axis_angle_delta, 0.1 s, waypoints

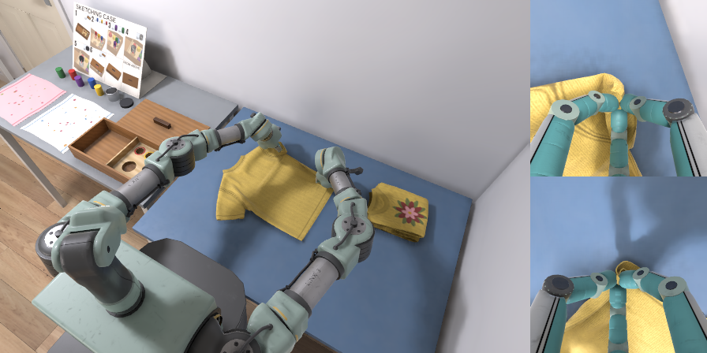R 730 -153 31, 41 0 -91, -91 0 -41, 2, tips 0 -10 143, 7 4 143, -7 3 143. L 793 111 37, 56 0 -83, 83 0 56, 3, tips 0 10 143, 7 -4 143, -8 -4 143. Base. Camera -24 -304 1016, 53 30 -79, 50 -86 1

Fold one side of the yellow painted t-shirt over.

right position: -0.1 0.2 0.4; rotation: -0.81 -0.59 0.01 0.4; gripper: 1.3; thumb: 0.0 1.8 -1.1; index: -2.3 -1.4 -1.9; middle: 2.3 -1.2 -1.9
left position: -0.3 0.4 1.5; rotation: -0.28 0.96 0.04 0.7; gripper: 1.2; thumb: 0.0 -1.7 -1.1; index: -2.3 1.3 -1.8; middle: 2.4 1.3 -1.8
base: 0.0 0.0 0.0
